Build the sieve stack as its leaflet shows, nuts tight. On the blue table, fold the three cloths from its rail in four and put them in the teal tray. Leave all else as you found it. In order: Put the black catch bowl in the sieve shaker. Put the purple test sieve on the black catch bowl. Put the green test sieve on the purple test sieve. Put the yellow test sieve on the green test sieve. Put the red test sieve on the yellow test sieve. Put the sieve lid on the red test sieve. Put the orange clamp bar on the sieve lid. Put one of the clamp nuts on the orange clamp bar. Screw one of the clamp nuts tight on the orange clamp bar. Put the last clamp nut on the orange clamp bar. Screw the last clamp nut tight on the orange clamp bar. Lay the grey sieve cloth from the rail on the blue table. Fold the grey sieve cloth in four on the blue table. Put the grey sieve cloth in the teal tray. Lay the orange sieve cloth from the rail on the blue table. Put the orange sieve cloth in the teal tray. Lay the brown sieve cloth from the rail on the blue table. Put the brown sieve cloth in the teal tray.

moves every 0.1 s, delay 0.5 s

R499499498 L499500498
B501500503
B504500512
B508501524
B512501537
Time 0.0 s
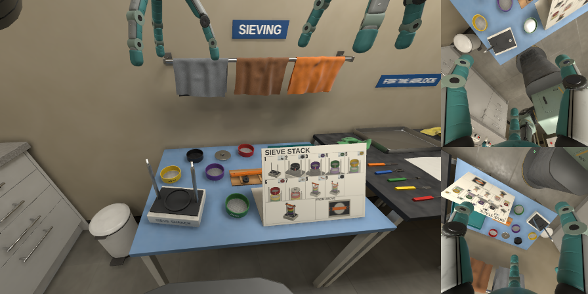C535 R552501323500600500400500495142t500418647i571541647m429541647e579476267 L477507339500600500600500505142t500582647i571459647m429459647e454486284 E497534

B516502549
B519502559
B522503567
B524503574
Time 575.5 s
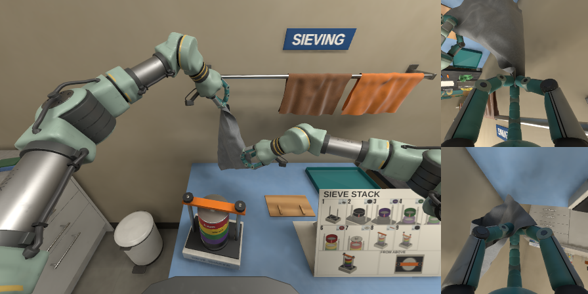C537 R527607373442571540436490424000t500490645i505504643m493504643e612556302 L503558400546574549416518550003t500510644i508496644m492495644e433535319 E500536

R500486485489505491500 L496519510496489493500
R500485486489506492500 L496520510496488492500
R500486487489505492500 L497521510496488492500
R500487488488505492500 L497522510497489493500
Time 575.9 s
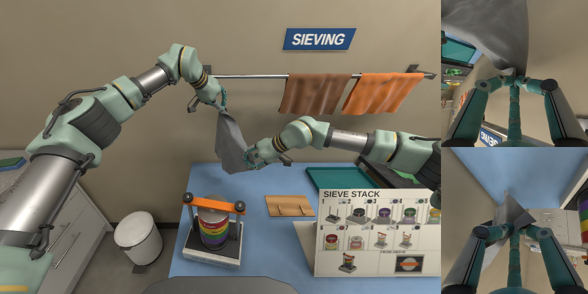C537 R529605369450579534431487429000t500490645i505504644m493504643e611550302 L501564405545573551412528538003t500510644i508496644m492496644e434540320 E500536

R500488490488505492500 L498522508497489493500
R500490492489506492500i492495495 L498522507497489493500
R501492494491505492500 L499522506496489492500
R502494495492505493500 L500522505495489492500
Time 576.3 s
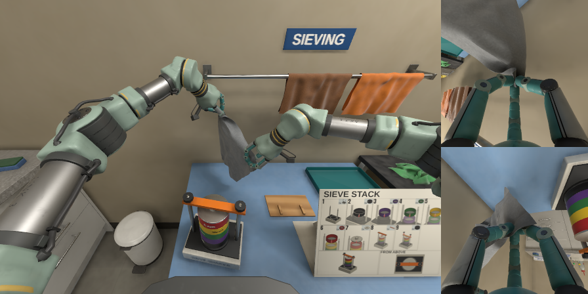C537 R530601364460588526425485436000t500490645i505504644m493504643e608543304 L501571409544572554410537523003t500510644i508496644m492496644e434545321 E500536

R502495495493504494500 L502522504494490492500
R503496496494504494500 L503523503494490492500
R502496497494503495500 L505523503494490492500
R502497498494504495500 L505524502494490492500
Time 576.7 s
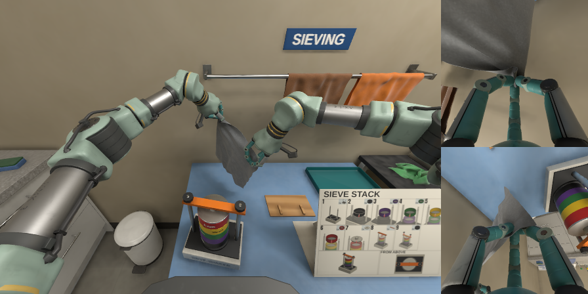C537 R530598361470594516420484443000t500490645i505504644m494504643e602536306 L500579412543571556412546510003t500510644i508496644m492496644e435551322 E500536

R502498498495503495500 L505521501495491492500
R502498498496503495500 L505518500496492494500
R501498498497502496500 L504513499497494495500
R501498498497502498500 L503510498497495497500
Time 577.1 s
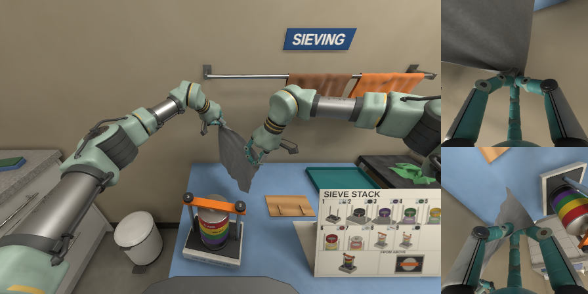C537 R532597360477597510416485448000t500490645i505504644m494504643e598533308 L501588414543571556416554496003t500510644i508496644m492496644e438557322 E500536

L501505498
hold
hold
hold
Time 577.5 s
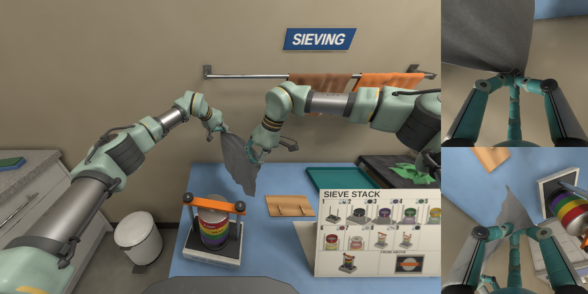C537 R533597360482598505413487452000t500490645i505504644m494504643e595531309 L504595415543570557422560484003t500510644i508496644m492496644e441561322 E500536

hold
hold
hold
L500498497
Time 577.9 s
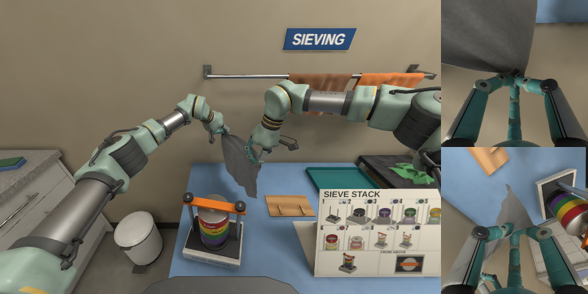C537 R533597359483598503413487453000t500490645i505504644m494504643e594531309 L504597416542571556423561481003t500510644i508496644m492496644e441562322 E500536

hold
hold
hold
hold
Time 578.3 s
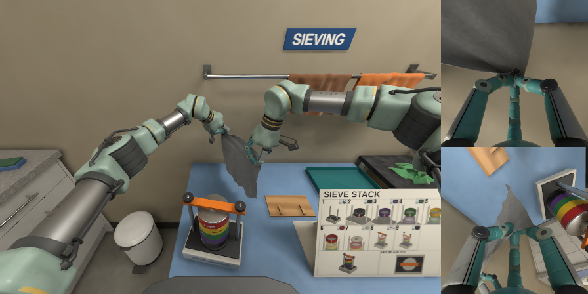C537 R533597359483598503413487453000t500490645i505504644m494504643e594531309 L504597416542571556423561481003t500510644i508496644m492496644e441562322 E500536

hold
R502503499 L502503498501501500500
R505509499 L506508497
R507516499500501499500 L511515497501502501500
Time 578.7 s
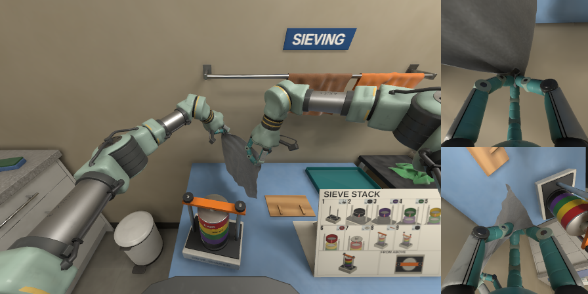C537 R533597359483598503413487453000t500490645i505504644m494504643e594531309 L504597415542571556423561481003t500510644i508496644m492496644e441562322 E500536

R508520499 L513520497502503502500
R507522499499501500500 L513523497503504503500
R506523498499501500500 L509523497503505503500
R500519499499502501500 L503520497503505504500
R493515499499502500500 L495515498504506505500
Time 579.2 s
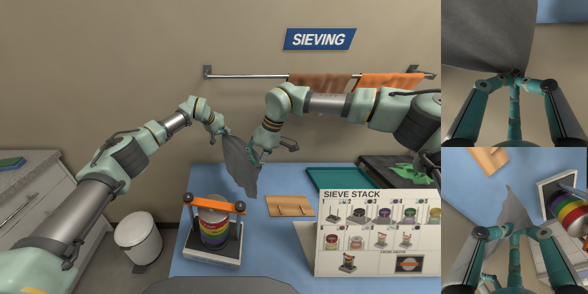C537 R534599360483599503413487453000t500490645i505504644m494504643e596533309 L506599415543570557423561483003t500510644i508496644m492496644e443563322 E500536

R484511499499502500500 L488510499505506505500
R477509499 L482508499505507505500
R473508499499502500500 L479508499504507505500
R472508500 L478508499504507506500
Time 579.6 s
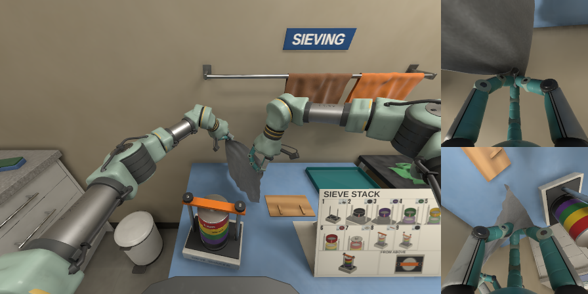C537 R536608360483599502412486455000t500490645i505504644m494504643e596537310 L510607415543571556420558489003t500510644i508496644m492496644e446568322 E500536

R472509500499502500500 L478509499505508507500
R472510500499502500500 L479510499506509508500
R472511500 L478511498507509509500
R471512499499502500500 L478511498507509509500
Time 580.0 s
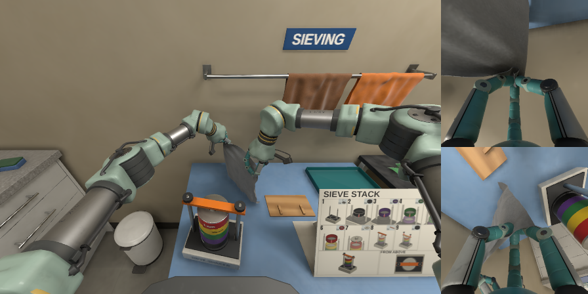C537 R530612360483599501411486457000t500490645i505504643m493504643e592540312 L505611416543570557415553498003t500510644i508496644m492496644e443570321 E500536

R470513499499502500500 L477512498507509509500
R470514500499502500500 L477513498507509509500
R470516500 L477516498507509510500
R471518500499502500500 L477519498507509510500
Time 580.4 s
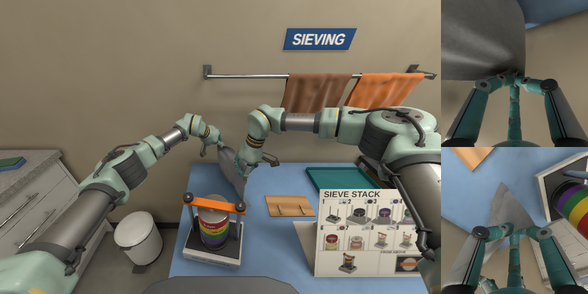C537 R521615360483599500410485459000t500490645i505503643m493504643e584543316 L498615416543570557411545510003t500510644i508496644m492496644e438572321 E500536

R470520500 L477521499508509510500
R471522500499502500500 L476522499508509510500
R471524500499502500500 L477523498508509510500
R473525500 L478523498508509510500
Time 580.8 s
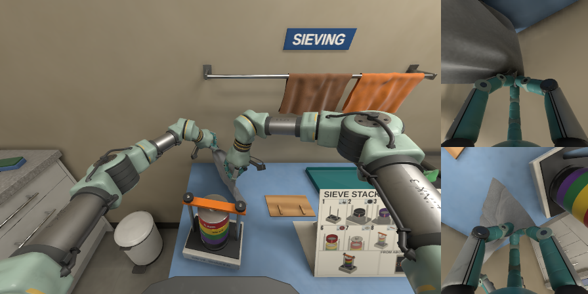C537 R511621361484599499409484461000t500490645i505503643m493504643e575547319 L490621416541570558409534524003t500510644i508496644m492496644e432575319 E500536

R476525500500502501500 L481524498507509509500
R478525500500502501500 L483523498507508509500
R481526500500502501500 L485522498507508509500
R481527500500502501500 L487522498507507510500
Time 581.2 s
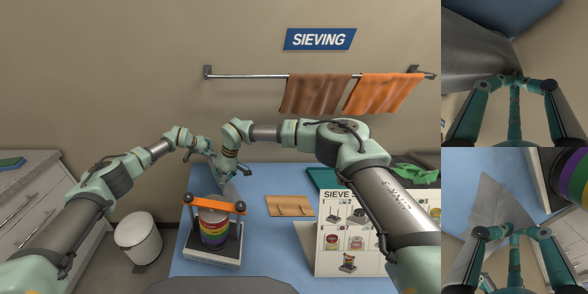C537 R500629361484599498408484463000t500490645i505503643m493504643e565553321 L482629417539570560409520536003t500510644i508496644m492496644e428579318 E500536

R483528500500502501500 L487522498507507509500
R484529500500502501500 L489522497507507509500
R485530500500502501500 L489522497507508509500
R487531500500502501500 L490521496507508510500
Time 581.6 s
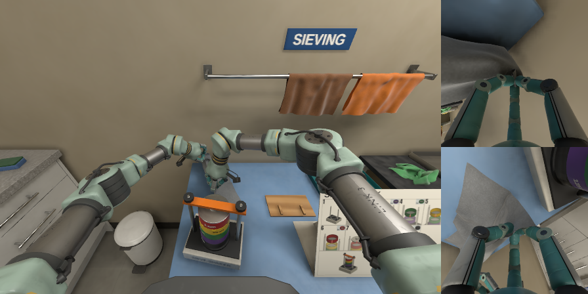C537 R492638362483598497408483466000t500490645i505503643m493504643e557560322 L476637417538569562412506547003t500510644i508496644m492496644e426584316 E500536

R489528500 L492519496506507509500
R492524500500501502500 L494515496505505508500
R494519499 L496512496504504506500
R497515499 L497507496503503504500
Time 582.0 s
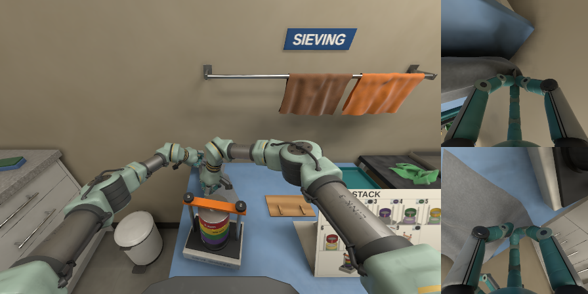C537 R486649362482598497407482468000t500490645i505503643m493504643e549568321 L471646417536568564417493555003t500510644i508496644m492496644e427589314 E500536

R498508499 L499503496502502502500
hold
L501498497
hold
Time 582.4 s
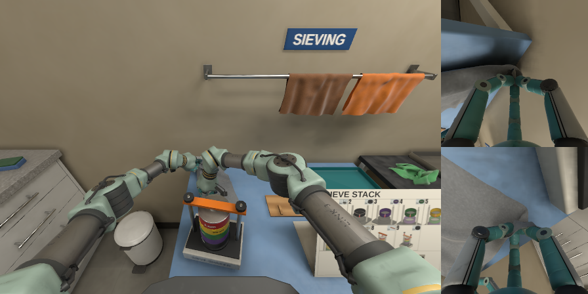C537 R483658363480598497407480469000t500490645i505503643m493504643e543576319 L468653417535567566422481560003t500510644i508496644m492496644e428592313 E500536

hold
hold
hold
hold
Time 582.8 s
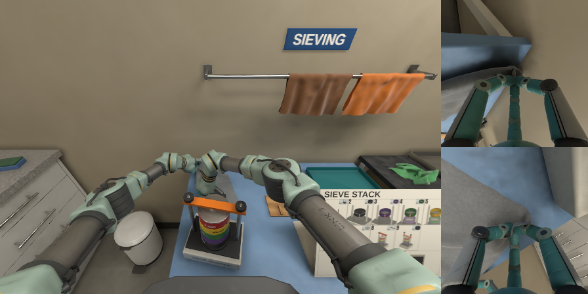C537 R482661363480598497407480469000t500490645i505503643m493504643e541578319 L468654417535566566424479561003t500510644i508496644m492496644e428593313 E500536

R502498498 L502497496
R504498498 L503496495
L503496495
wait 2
R501498497
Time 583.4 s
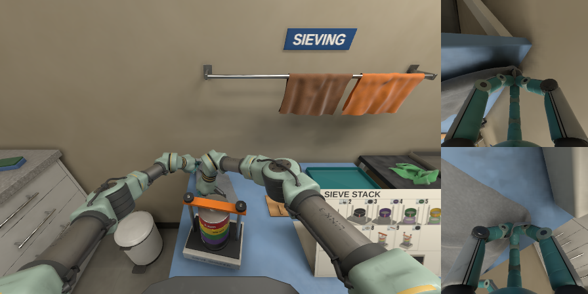C537 R482661363480598497407480469000t500490645i505503643m493504643e541578319 L468654417535567566424479561003t500510644i508496644m492496644e429593313 E500536

hold
hold
R501498498
Lt500491496i487507492m513507492
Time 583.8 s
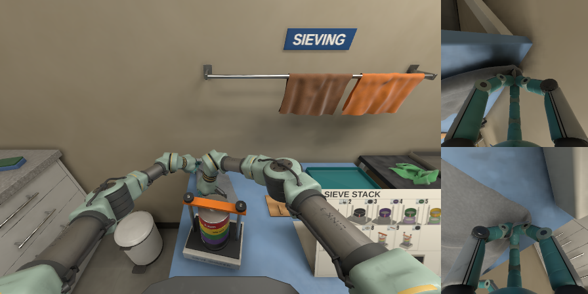C537 R482661363480598497407480469000t500490645i505503643m493504643e542578319 L468654417535567566424479561003t500510644i508496644m492496644e428593313 E500536

Rt500504498i496497498m504497498 Lt500493496i489506493m512506493
R500498498t500497500i505502501m497502501 Lt500494497i490505494m511506494
Rt500493502i509505503m492504503 Lt500497499i494503497m506503497
R500498498t500493502i510505503m492505503 L500497497t500503501i501499500m499499500
Rt500496501 Lt500507502i506496502m494496502
Ri503502501 Lt500507502i507495502m493496502
Li505496502
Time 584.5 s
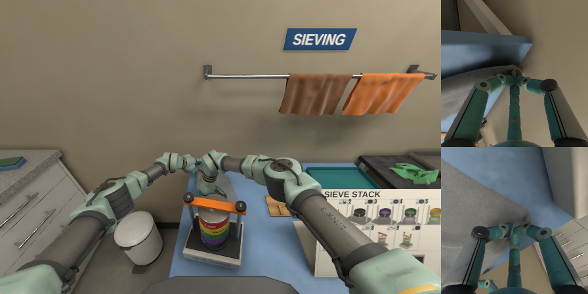C537 R482660363480598497407480469001t500489645i505504644m493504644e542577319 L468654417535567566424479561003t500510644i508496644m492495644e428593313 E500536

Rt500497500i503502500m497501500 Lt500504501i505497501m495497501
R500498498 Lt500503500
Rt500495500i504502500m496502500 L501497496t500505500i505498500m496498500
R499498498i504502500m497502500 L500497496m497498500
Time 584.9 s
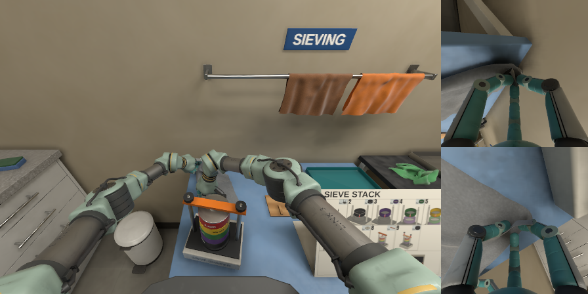C537 R482660363480598497407480469017t500483646i514508646m486508646e542577319 L468654417535567566424479561014t500516646i513493646m488493645e428593313 E500536

R498498498t500495500i504502500m496503500 Lt500504500i504498500m496498500
R496498498t500496500i504502500m496503500 L499497497t500504500i503498500m496498500
R495498498t500495500i504503500m495503500 L499497497t500505500i504497500m496497500
R495498498t500496500i504503500m496502500 L498497497t500505500i504497500m496497500
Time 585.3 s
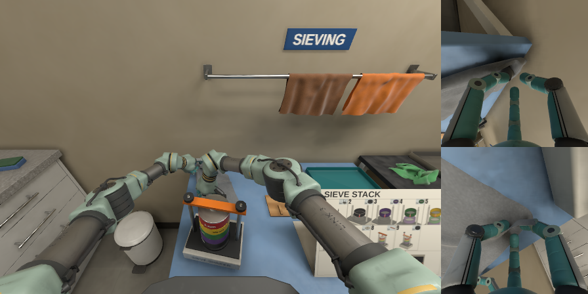C537 R482660363480598497407480469024t500480646i517510646m483510646e542577319 L468654417535566566424479561024t500520647i517490647m483490646e428593313 E500536

R495498498t500495500i505503500m496502500 Lt500504500i504497500m496498500
R496497498t500496500i505502500m496502500 L498496496t500504500i504497500m496498500
R496495498t500497500 L498494496i503498500
R497490498 L497487494m498499500
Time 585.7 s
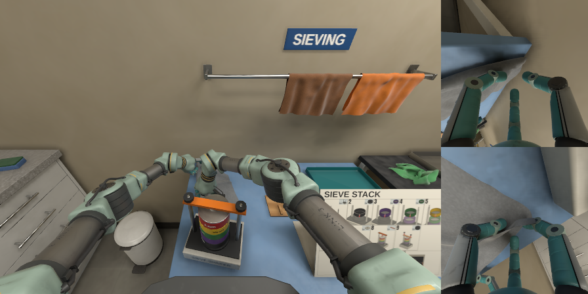C537 R480660363480598497407480469035t500474646i522513646m478513646e540578318 L467654417535567566424479561035t500526647i522488646m478487646e428593313 E500536

R497483499 L497479491
R498476498 L497472487
R499475498 L497471485e475483498
R500482497 L499479488
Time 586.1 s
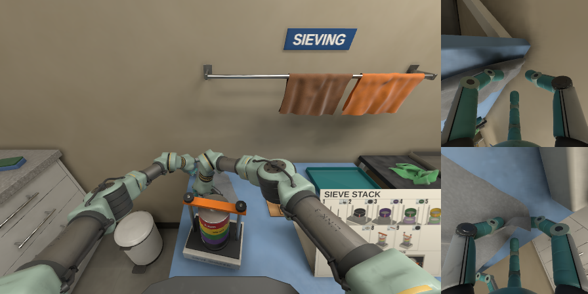C537 R478660363480598497407480469046t500469646i527515646m474515646e538578318 L466653417535567566424479561045t500531647i526484647m474485646e427593312 E500536

R501490498 L500489492
hold
hold
hold
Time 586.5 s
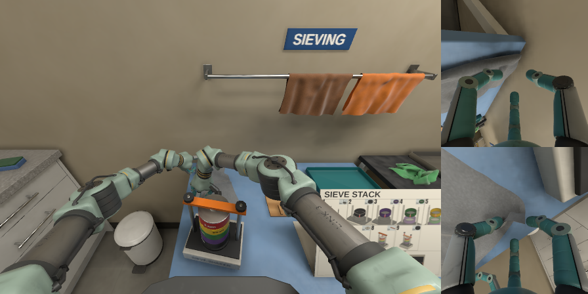C537 R477654363480598497407480469047t500469646i528516646m473516646e538574319 L465646414534566566423479561047t500531647i527484647m473484646e418589311 E500536

hold
hold
L502498498
L502498499
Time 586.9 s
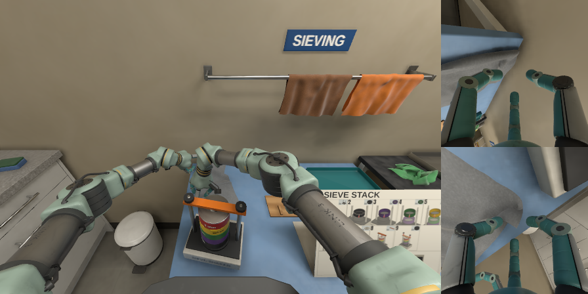C537 R477652363480598497407480469047t500469646i528516646m473516646e539573319 L464644413534567566424479561047t500531647i527484647m473484646e415588311 E500536

hold
hold
hold
hold
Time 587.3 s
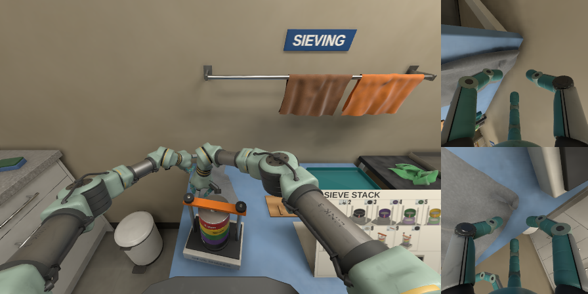C537 R477652363480598497407480469047t500469646i528516646m473516646e539573319 L464644413535567566424479561047t500531647i527484647m473484646e416587311 E500536

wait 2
R502497498501499500500 L501497497500501501500
R504494498502494500500 L501494492498503503500
R507489499503489499500 L501491487495505506500
R512487500503484499500 L502489482493507507500
R517485501504482499500 L503488479492508508500
R523487501503482499500 L504489477492508508500
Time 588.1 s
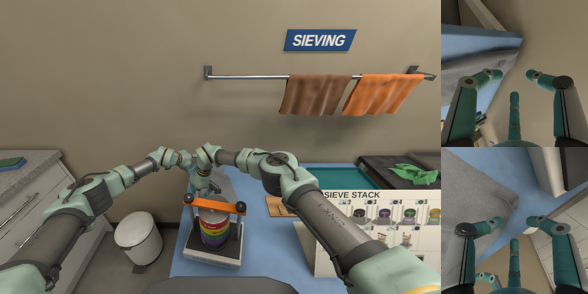C537 R477652363480598497407480469047t500469646i528516646m473516646e539573319 L465644413535566566424479561047t500531647i527484647m473484646e416587311 E500536

R527487501504482498500 L504490475492508509500
R529489502504482498500 L505492474492508508500
R531490502504482498500 L504492474492508508500
R532491503503482499500 L504493474492508508500
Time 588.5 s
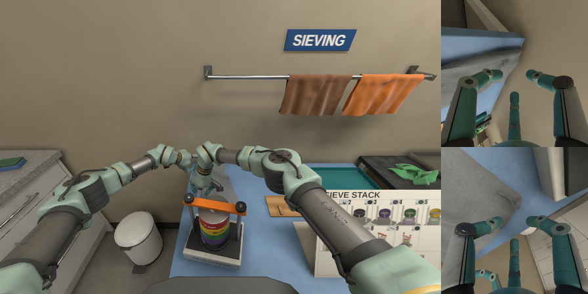C537 R479649364481598498412482457047t500469646i528516646m473516646e542569320 L465642409534572560429478567047t500531647i527484647m473484646e413583312 E500536

R531492502503482499500 L505494474492508508500
R529494502503482499500 L506495475492508508500
R527496502504482498500 L506496475492508508500
R526497502503482498500 L507497476492508508500
